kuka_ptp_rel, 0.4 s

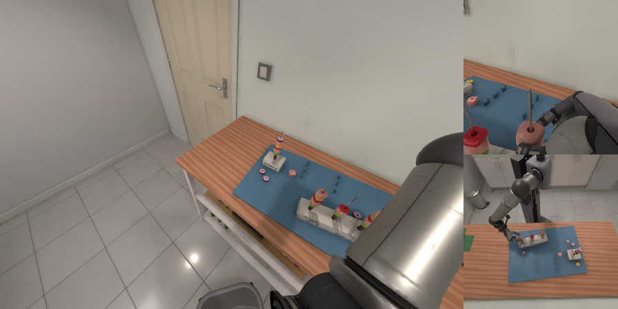R joints 139 43 -86 108 98 -91 -90, 214 -517 163, 54 48 -69, 67 -74 0, 13, tips 15 21 104, 13 55 105, 6 38 53, -8 37 47. Torso joints 822. Base. Camera 128 -20 636, 68 -16 -71, -23 -97 0

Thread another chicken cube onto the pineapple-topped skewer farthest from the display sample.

PTP_REL {A1 0.07, A2 -0.30, A3 -0.16, A4 0.22, A5 -0.03, A6 -0.10, A7 0.06}
GRIP(18.3)
SET_thumb({thumb_x 1.9, thumb_y -19.4, thumb_z 4.2})
SET_index({index_x -1.7, index_y 18.1, index_z 4.2})
